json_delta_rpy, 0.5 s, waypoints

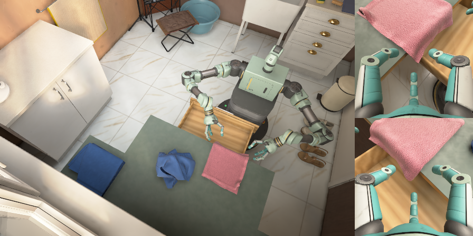R 584 -133 839, 50 56 -66, 42 -82 -38, 86, tips 0 -51 147, 44 26 146, -44 26 146. L 576 144 839, 51 -55 -66, -41 -83 38, 72, tips 0 44 146, 38 -22 146, -38 -22 147. Base. Camera 1254 -57 2183, -43 -23 -87, -47 88 0

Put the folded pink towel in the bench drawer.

{"right": {"position": {"x": 29.8, "y": 13.6, "z": -24.8}, "rotation": {"roll": 1.6, "pitch": -1.3, "yaw": 6.8}, "grip": 0.60, "thumb": {"thumb_x": 0.0, "thumb_y": 0.3, "thumb_z": 0.0}, "index": {"index_x": 0.0, "index_y": 0.1, "index_z": 0.0}, "middle": {"middle_x": 0.0, "middle_y": 0.1, "middle_z": 0.0}}, "left": {"position": {"x": 29.6, "y": -8.3, "z": -25.8}, "rotation": {"roll": -1.3, "pitch": -1.6, "yaw": -6.9}, "grip": 0.45, "thumb": {"thumb_x": 0.0, "thumb_y": -4.5, "thumb_z": 0.1}, "index": {"index_x": -5.0, "index_y": 2.9, "index_z": -1.0}, "middle": {"middle_x": 6.0, "middle_y": 3.0, "middle_z": -1.0}}}
